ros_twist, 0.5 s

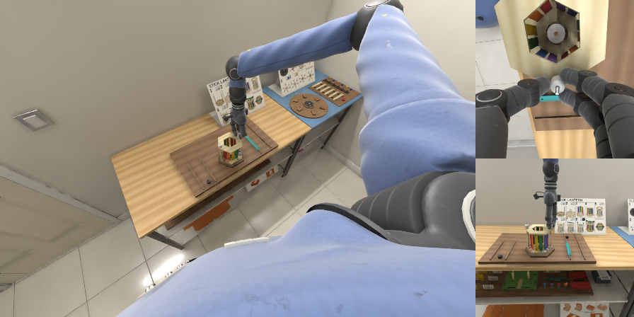R 729 -257 187, -6 -1 -100, 99 10 -6, 11, tips 0 -17 176, 15 16 178, -15 16 178. Base. Head -20 55. Camera 126 -31 883, 53 -19 -82, -34 -94 0

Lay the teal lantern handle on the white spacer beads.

twist: {linear: {x: 0.000, y: 0.000, z: 0.000}, angular: {x: 0.00, y: 0.00, z: 0.00}}
gripper: {position: 0.020}
thumb: {thumb_x: 0.000, thumb_y: -0.007, thumb_z: 0.000}
index: {index_x: 0.000, index_y: 0.007, index_z: 0.000}
middle: {middle_x: 0.000, middle_y: 0.005, middle_z: 0.000}
cmd_vel: {linear: {x: 0.000, y: 0.000}, angular: {z: 0.000}}
head: {pan: 0.00, tilt: 0.00}
